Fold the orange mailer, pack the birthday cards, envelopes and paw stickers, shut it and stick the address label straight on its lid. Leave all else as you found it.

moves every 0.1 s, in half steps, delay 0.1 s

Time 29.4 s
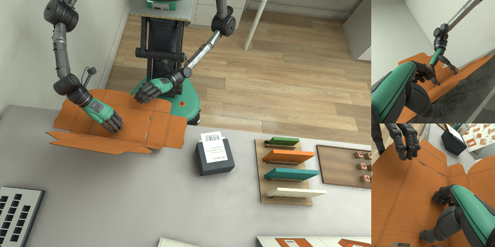C563 R434708352497600500592502460075t515501624i521591625m504590625r487593621l473593608e386656437 L464707380435553445536585539073t515497624i521410626m504409625r488408622l472407608e555689479

L500500492
L500496490
Ri500503499m499507501 L500484490502498500500
L501470496502492500500
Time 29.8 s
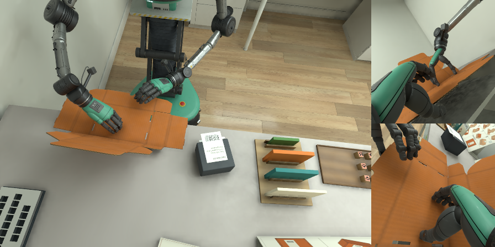C563 R434708352498600500592502460077t515501624i521593626m504593625r487593621l473593608e386656437 L464706379435553445536585539073t515497624i521410626m504409625r488408622l472407608e555689478

Ri500502499 L499462494507486497500
L498462489512482493500
L495462478519478490500
Rm499507502 L495462468523476489500t499496501e536482426
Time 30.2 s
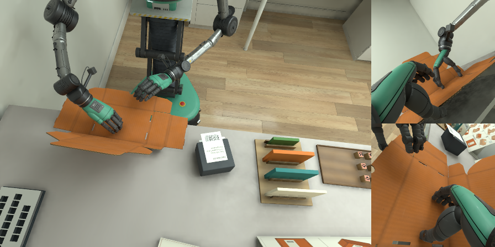C563 R434708352497600500592502460077t515501624i521593625m504592625r487593621l473593608e386656437 L464700379440555443535583544076t515500624i521410626m504409625r488408622l472407608e558688477

L497462460525476489500t500494501e526480414
L498466454525476491500t500492501e504484421
Ri500502500 L496472448524482493500t500491501e491482424
Rm499508502 L493478443522492493500t500490501
